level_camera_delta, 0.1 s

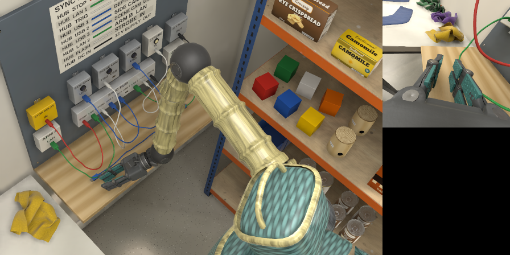R -134 1640 862, -83 47 -31, -35 0 94, 26. Base. Camera 1696, 9 82 56, 99 -11 0

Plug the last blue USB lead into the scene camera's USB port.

R483505519500495499500 B500500500
